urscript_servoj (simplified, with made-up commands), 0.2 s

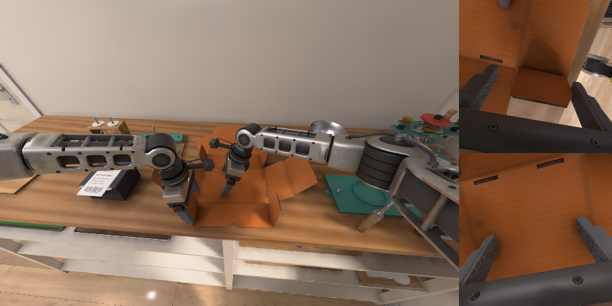R joints 74 16 -92 73 89 -62 -35, 493 17 17, 1 35 -94, 100 -2 0, 100. L joints 82 42 -102 112 82 -67 -19, 383 110 46, 0 -17 -99, -100 1 0, 92. Torso joints 482. Base. Head 0 42. Camera 121 0 482, 74 0 -67, 0 -100 0
right: servoj([1.2842, 0.2785, -1.6136, 1.2689, 1.5466, -1.0743, -0.6055])
right: rq_move(24)
left: servoj([1.4393, 0.7298, -1.7760, 1.9581, 1.4260, -1.1758, -0.3363])
left: rq_move(42)
set_torso([0.482])
set_base([0.000, 0.000, 0.0000])
set_head([0.0012, 0.7347])

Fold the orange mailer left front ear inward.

right: servoj([1.2648, 0.2649, -1.6237, 1.2417, 1.5407, -1.0619, -0.6194])
right: rq_move(23)
left: servoj([1.4437, 0.7289, -1.7710, 1.9475, 1.4361, -1.1793, -0.3482])
set_torso([0.481])
